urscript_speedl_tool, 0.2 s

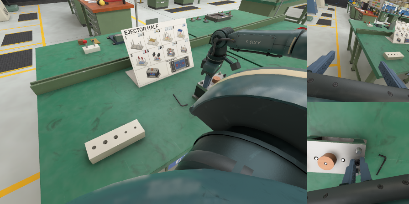R 246 396 510, 0 100 0, -62 0 -78, 12. L -450 233 -187, -19 32 93, 98 0 20, 110. Base. Head -46 45. Camera 498, 0 71 71, 100 0 0

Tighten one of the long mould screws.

speedl(in_tool([0.003, 0.003, 0.000, 0.01, 0.00, 0.04]), a=5) # right
rq_move(241) # right
speedl(in_tool([0.000, 0.000, 0.000, 0.00, 0.00, 0.00]), a=5) # left
rq_move(0) # left
set_base([0.000, 0.000, 0.00])
set_head([0.00, 0.00])
